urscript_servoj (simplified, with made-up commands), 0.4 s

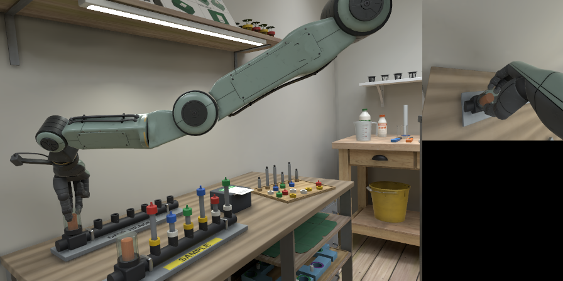R joints -20 56 36 -36 -83 78, 822 152 119, 1 0 -100, 56 -83 1, 38, tips 18 25 148, 31 82 150, 8 83 150, -13 52 67. Torso joints 655. Base. Camera 102 762 378, 40 -91 -10, -91 -40 -6
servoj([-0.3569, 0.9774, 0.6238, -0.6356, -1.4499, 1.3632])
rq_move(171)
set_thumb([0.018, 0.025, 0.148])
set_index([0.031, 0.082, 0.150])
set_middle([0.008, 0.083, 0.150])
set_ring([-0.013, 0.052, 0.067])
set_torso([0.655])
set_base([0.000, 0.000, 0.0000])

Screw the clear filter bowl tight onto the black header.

servoj([-0.3440, 0.8972, 0.7874, -0.5932, -1.4237, 1.1682])
rq_move(165)
set_thumb([0.018, 0.023, 0.148])
set_index([0.031, 0.084, 0.150])
set_base([0.000, 0.000, 0.0001])
